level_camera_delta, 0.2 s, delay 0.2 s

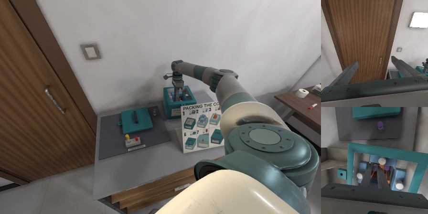R 122 631 719, 3 98 -21, -14 21 97, 20. L -607 15 -90, -29 27 92, 92 -20 35, 128. Base. Head -40 44. Camera 1569, 0 70 72, 100 0 0

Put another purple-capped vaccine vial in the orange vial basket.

R500530499500500500496 L500500500500500500500 B500500500
